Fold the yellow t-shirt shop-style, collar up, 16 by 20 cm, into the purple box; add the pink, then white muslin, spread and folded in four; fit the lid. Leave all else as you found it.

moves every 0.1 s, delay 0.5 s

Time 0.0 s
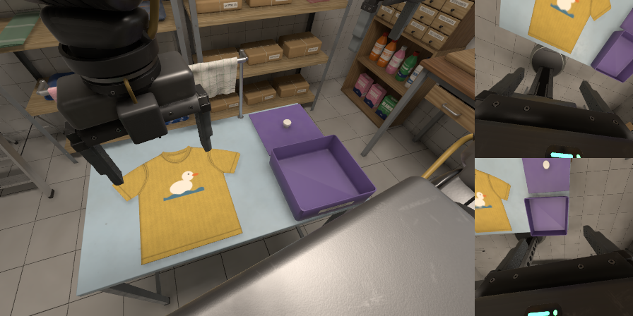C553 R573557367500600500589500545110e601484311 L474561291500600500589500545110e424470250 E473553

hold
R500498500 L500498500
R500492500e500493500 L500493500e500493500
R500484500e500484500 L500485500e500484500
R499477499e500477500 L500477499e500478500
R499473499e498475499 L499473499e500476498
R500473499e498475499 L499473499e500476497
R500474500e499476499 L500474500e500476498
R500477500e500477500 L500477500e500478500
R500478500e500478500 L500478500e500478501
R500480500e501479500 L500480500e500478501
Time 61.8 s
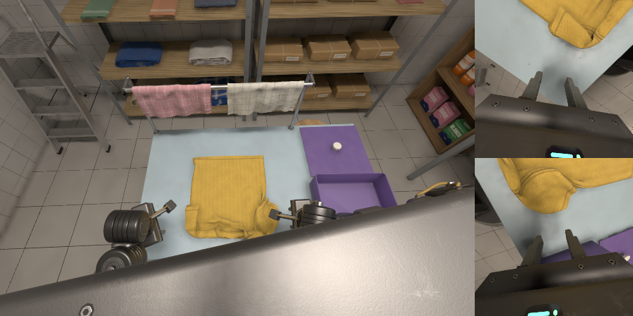C560 R542679294499596528496472596041e617620278 L438678290499597524535523409045e406639211 E488560

R487512505493500499500 L531510511493509501500
R489513504493500499500 L530511511493508501500
R491514503493500499500 L528514511493508500500
R492514502494501500500 L526517509493508500500
R494511501496500500500 L520515507494506500500
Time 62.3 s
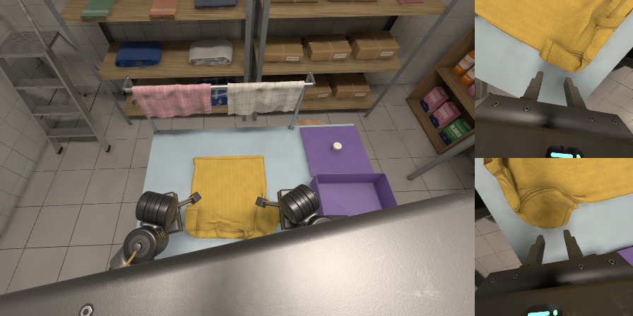C560 R534683299499599513496487599033e600634269 L454682296499599515521515403042e417643225 E488560

R497508500497500500500 L513510504496504500500
L506505501
L502502500
L500500500500500499500
hold
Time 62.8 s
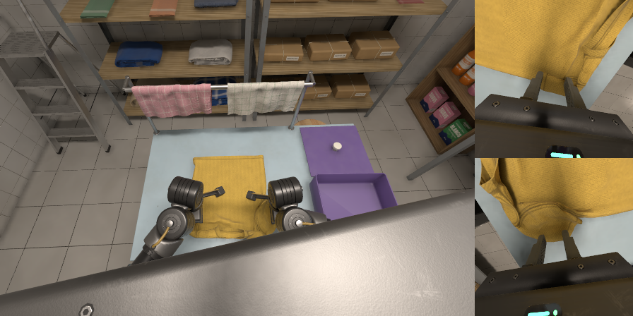C560 R529690301500600501496499600033e587639264 L468689301499600502507502400042e432643235 E488560

R500500500
hold
R500503500
R500508500
R500512500
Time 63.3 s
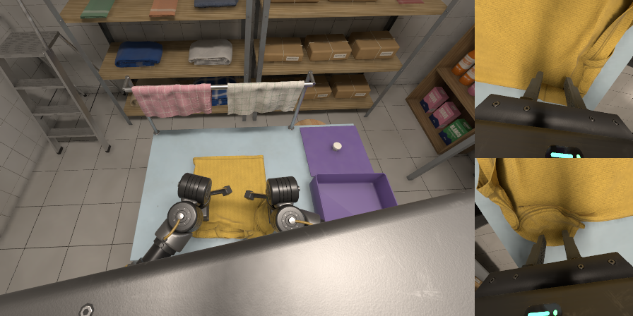C560 R529692301500600499496501600033e586640264 L470691302500600500504500400042e434643235 E488560

R499514499
R500511499
R500507500
hold
R501503500
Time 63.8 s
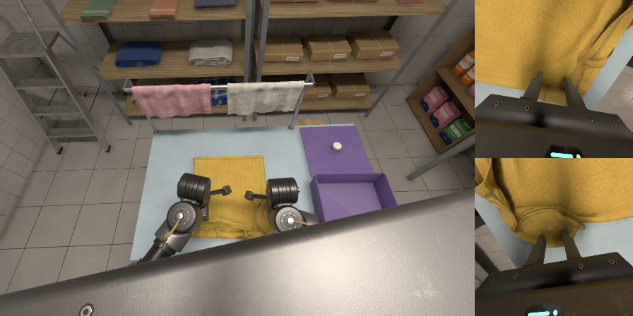C560 R529694301500600499496501600033e584641261 L470691302500600500504500400042e434643235 E488560

R501502500
hold
hold
hold
R501502500500500500490
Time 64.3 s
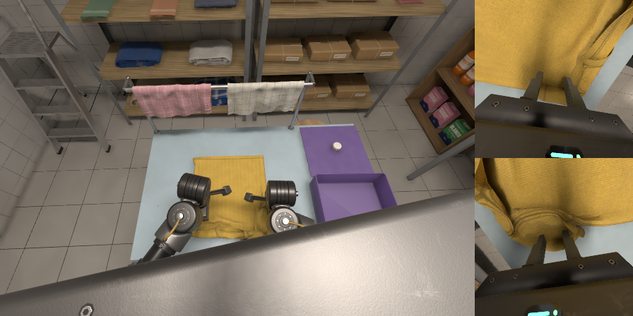C560 R528697301500600500496500600033e581642258 L470691302500600500504500400042e434643235 E488560

R500501500500500500490
R500501500500500499490
hold
R501502500
hold
R501501500500500500493
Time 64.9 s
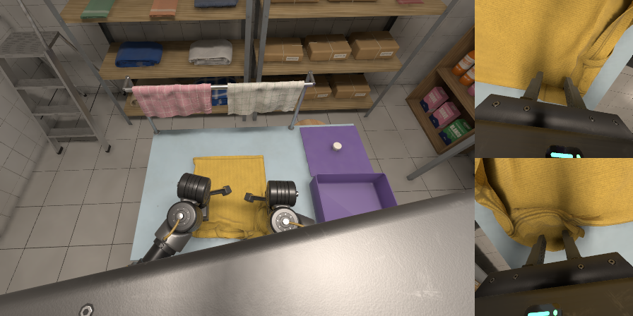C560 R529697301500600500496500600028e581642257 L470691302500600500504500400042e434643235 E488560

hold
hold
hold
R500502500500500500492
hold
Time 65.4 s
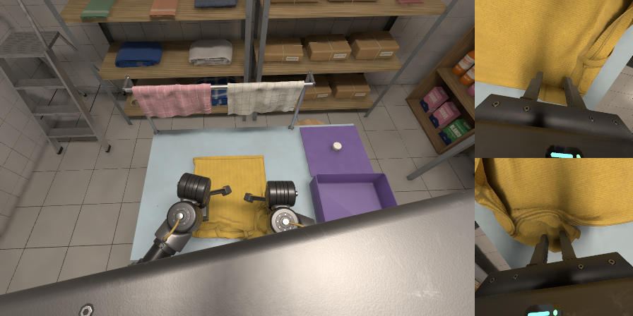C560 R529697301501600500496500600020e582642258 L470691302500600500504500400042e434643235 E488560

hold
hold
R501501499500500500495
hold
hold
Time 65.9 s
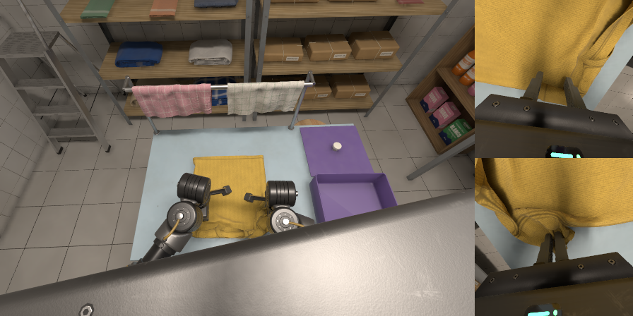C560 R528697301500600500496500600007e581642258 L470691302500600500504500400042e434643235 E488560

R500502500
hold
hold
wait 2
R501498500 L500503500
R501495500 L500507500
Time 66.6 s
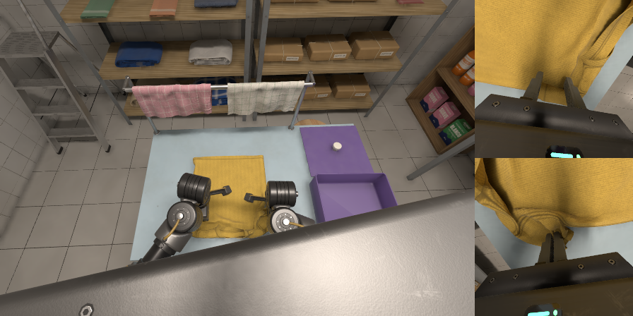C560 R528697301500600500496500600003e581642258 L470691302500600500504500400042e434643235 E488560

R500491500 L500511500
R500488500 L499513500
R502486500 L495511500
R504487500 L491507499
R504491499501500500500 L488503498
R504495499 L486500497
R504496499502500500500 L485499496
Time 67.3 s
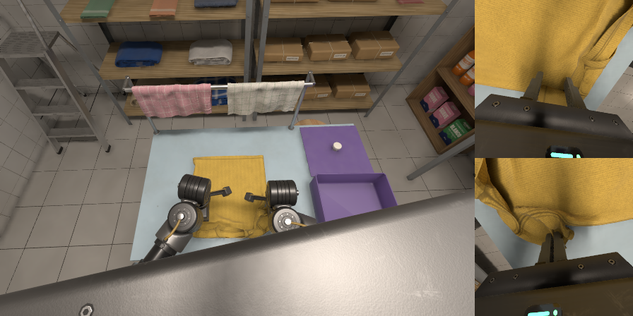C560 R529694301500600500496500600003e585640261 L470694302500600500504500400042e435643234 E488560

R505497499 L484499496
R504498499 L484499496
R504499499501500500500 L484499496
R505500499 L485500495
R505501498 L485500495
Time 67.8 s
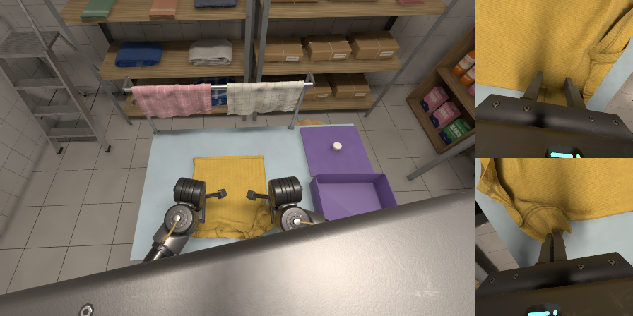C560 R530690301500600501496499600003e590639264 L465696301500600500504500400042e433644231 E488560

R505501498 L486500493
R505502498 L486499493
R505502498 L486500492
R504502498 L486500492e491499492
R504501499 L486500491e491499492
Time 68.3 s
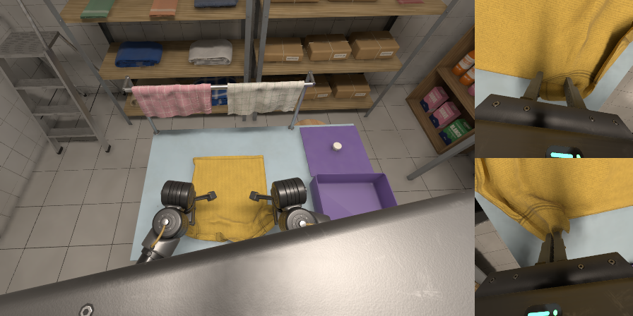C560 R533689300500600503496497600003e592638263 L457696299500600500504500400042e431644226 E488560

R503502499 L486500492e493499491
R503502498 L486500492e496500490
R503502498 L487500493e497500490
R503502499499500500500 L486500492e497499489
R503502499 L486500492e498499489
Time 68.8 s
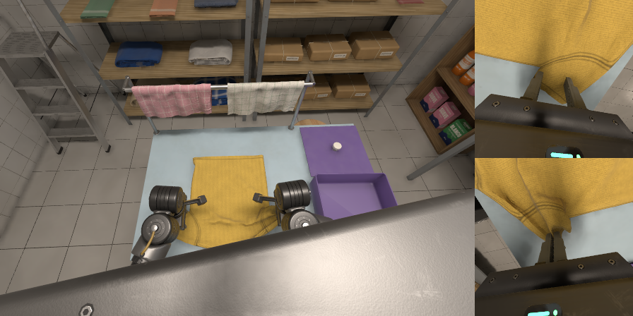C560 R535690299500600503496497600003e593638261 L450696295500600500504500400042e428644222 E488560

R503503499499500500500 L486500493e498499490
R503503499499500500500 L486500492e499499490
R502503499498500500500 L486499492e499499490
R502503499 L487500492e499499490
R501503499e497502493 L490500494e499499493
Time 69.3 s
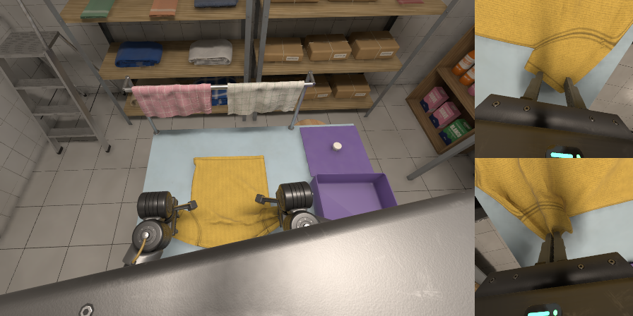C560 R537691299500600502496498600003e593638259 L443696291500600500504500400042e426644216 E488560

R500502499499500500500e497502492 L493500496e499499495
R500501500e498501495 L496500498e499500497
Re500500498 Le500500499
hold
hold
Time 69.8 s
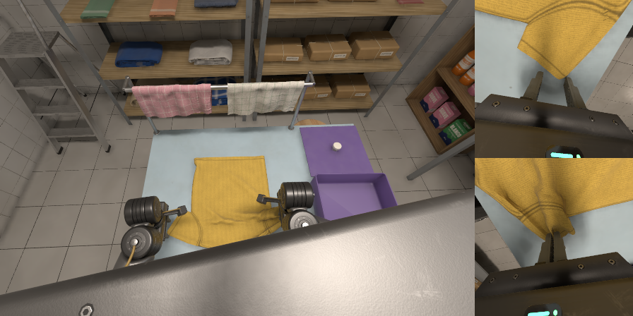C560 R538692298500600500496500600003e592639256 L436696288500600500504500400042e426643212 E488560

hold
R500501498
R500503497
R501505496
R501506496
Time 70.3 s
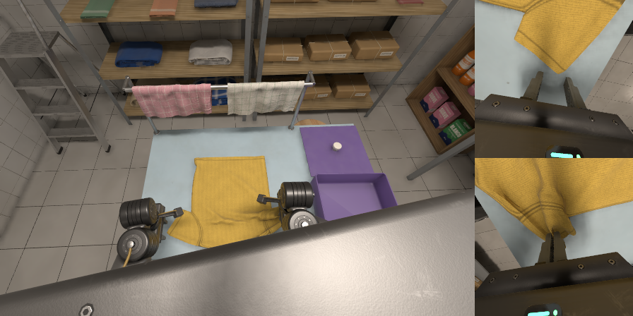C560 R538693298500600499496501600003e591639255 L435696287500600500504500400042e426643211 E488560

R501506495
R500507495
R500505496
R500504498
hold
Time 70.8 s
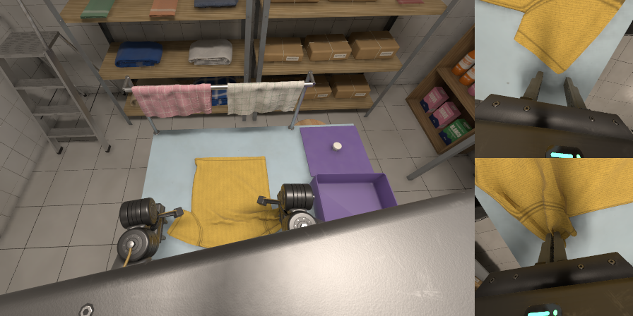C560 R538695297500600499496501600003e590640252 L435696287500600500504500400042e426643211 E488560

R500501499
hold
hold
R500500499500500500510
R500500499500500500523
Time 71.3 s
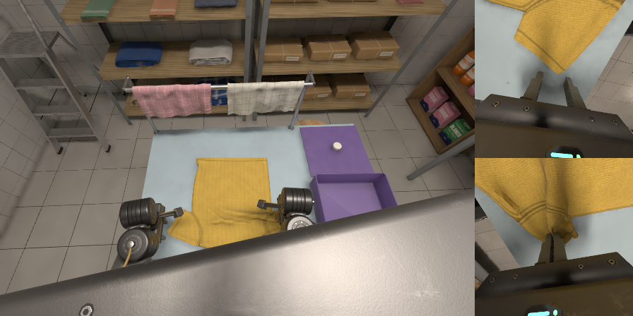C560 R538697295500600499496501600003e589640249 L435696287500600500504500400042e426643211 E488560

R500501498
R500501499500500500517
R500501499
R501501499500500500514
hold
R500500499
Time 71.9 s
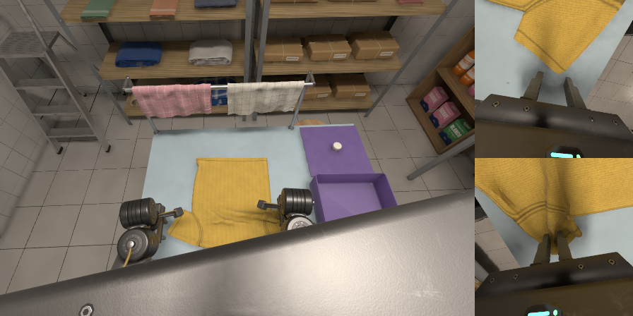C560 R538697295500600500496500600026e589640249 L435696287500600500504500400042e426643211 E488560

R500501499
hold
hold
hold
R500497500501500500500 L501497500501497500500
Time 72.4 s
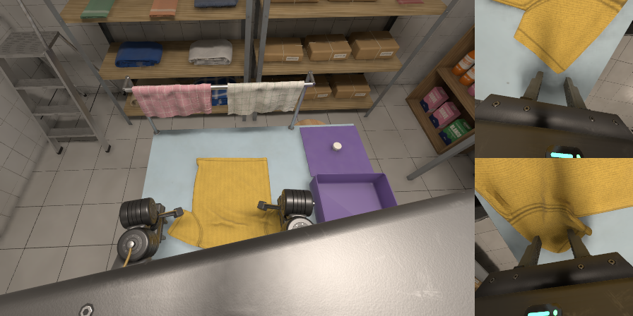C560 R538697294500600500496500600052e589640248 L435696287500600500504500400042e426643211 E488560

R500494501 L502494501502493500497
R500490502502500500500 L502491502503489500500
R500487501503500500500 L501489502503487500500
R500485502504500500500 L501488502504485500500
R500485502504500500500 L502488502504484500496
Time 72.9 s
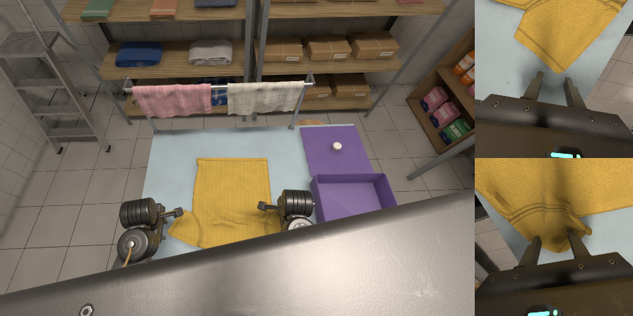C560 R538697294500600500496500600052e590640249 L435695287500600500506500400042e426643211 E488560

R500486502504500500500 L502490502504484499500
R501487502504500501495 L502491502504485498500
R502487505504501501500 L502492501504485498500
R504488507505503501491e513491515 L502492501503485498500
R505488511505505501500 L502493502503484498500
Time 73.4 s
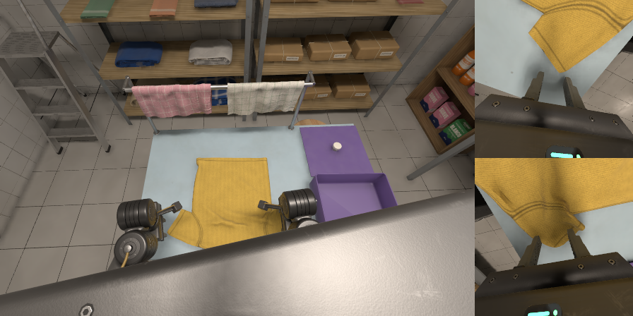C560 R538690295500600506496494600052e598636256 L436690288499600506529506404035e421642210 E488560

R507489514505506502496 L501494502504484498500
R508490516505508502500 L501495502504485498500
R510490518505509502497 L501495501504485498500
R511490520505510502500 L501496501504485498500
R512491521505510502500 L501496501504485497500
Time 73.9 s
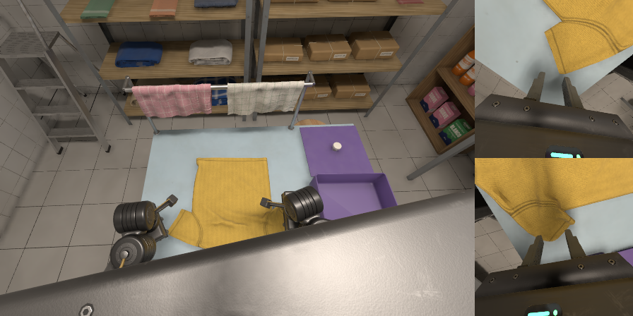C560 R540684298500599514500486599043e605632263 L437686289500599512554511416035e417642210 E488560

R509493518505509502500 L501497501503488498500
R506496513503506501500 L500499500502492499500
R503498506502503500500 L500500501
R501499502501501500500 L500500500500499499500
hold
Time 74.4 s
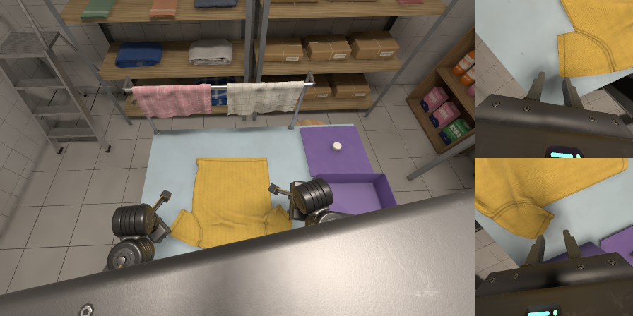C560 R545679307499597522516478596036e609630265 L437684289499598519574514435035e413641209 E488560

hold
hold
R492500504500503501497 L501500500500498500500
R482500509501507502500 L502501499500495499500
R471501516502511504500 L503502499500492498500
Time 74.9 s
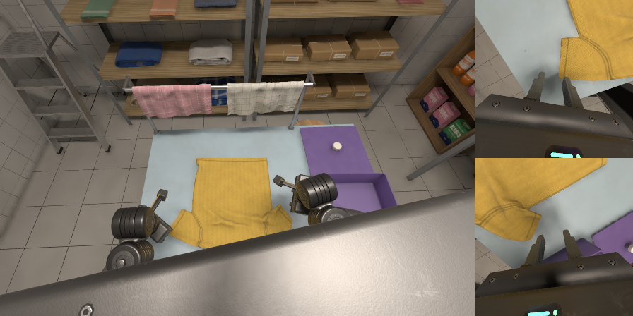C560 R547678310499597526522475594036e610629266 L437683289499598520579513440035e412640208 E488560

R463501521502514505500e471509525 L504502498500490498497
R459501522502515506500e464510527 L505502498500489498500
R458500523502516506500e462508526 L504503498499490497496
R458501522501516505500e459508521 L504503498499490497500
R459502521501516505496e458507518 L505503497499490498500
